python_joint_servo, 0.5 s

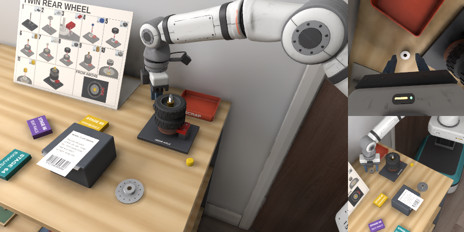R joints 27 55 56 0 69 -53, 694 -317 28, 1 0 -100, -44 90 0, 51. Torso joints 317. Camera 553 304 492, 10 -77 -63, -99 -17 4
arm.servo_j([0.464, 0.952, 0.983, 0.005, 1.201, -0.916])
arm.gripper.move(0.051)
torso.move(0.317)

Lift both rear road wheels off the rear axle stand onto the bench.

arm.servo_j([0.400, 0.840, 0.998, 0.001, 1.295, -0.521])
arm.gripper.move(0.102)
